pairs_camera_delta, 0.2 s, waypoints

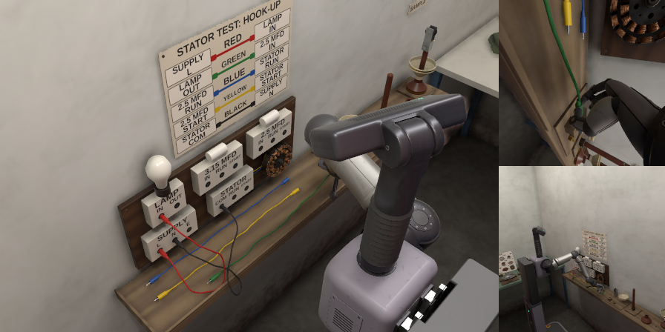R 276 14 1613, 51 24 82, -70 -44 57, 3, tips 15 28 90, 16 48 92, 6 38 53, -8 36 46. Base. Camera 1181, -1 -72 -70

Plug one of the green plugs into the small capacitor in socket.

position x=+8 y=-48 z=-23 rotation rx=-0.1 ry=+0.1 rz=+0.1 grip=-2 thumb thumb_x=+0 thumb_y=+5 thumb_z=-2 index index_x=+1 index_y=-6 index_z=-3 middle middle_x=+0 middle_y=+0 middle_z=+0 ring ring_x=+0 ring_y=+0 ring_z=+0 | base forward=+0 left=+0 turn_left=+0.0
